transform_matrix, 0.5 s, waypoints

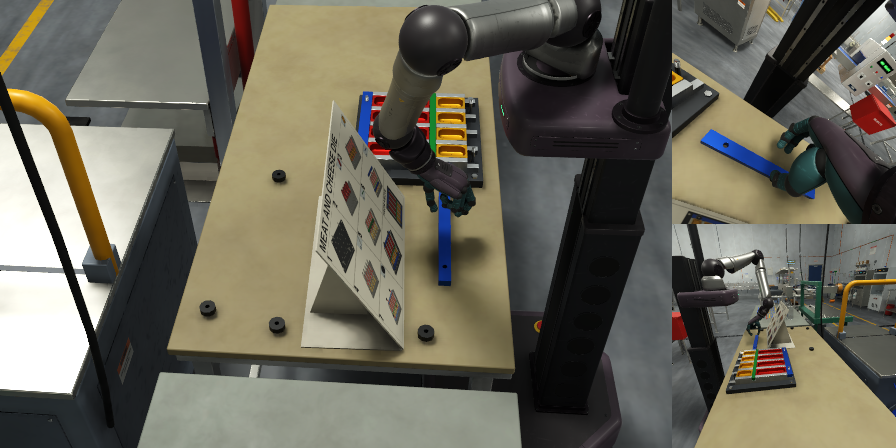R 239 60 935, 1 -1 -100, -100 5 -1, 34, tips 15 22 124, 24 71 125, 6 71 126, -10 40 66, -21 39 60. Base. Camera 324 1269 2058, 9 -71 -70, -100 -9 -3
matrix: -0.049 -0.999 0.008 0.239 -0.999 0.049 -0.010 0.060 0.010 -0.008 -1.000 0.935; gripper: 0.034; thumb: 0.015 0.022 0.124; index: 0.024 0.071 0.125; middle: 0.006 0.071 0.126; ring: -0.010 0.040 0.066; little: -0.021 0.039 0.060
base: 0.000 0.000 0.000

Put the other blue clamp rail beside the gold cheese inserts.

matrix: -0.007 -1.000 0.003 0.238 -1.000 0.007 -0.003 0.069 0.003 -0.003 -1.000 0.869
